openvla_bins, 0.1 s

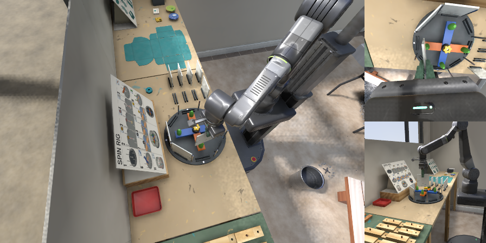R 112 50 744, -2 47 88, -41 -81 42, 4. Base. Camera 917, 2 -47 -88

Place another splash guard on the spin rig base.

129 139 126 128 133 136 1 128 128 128
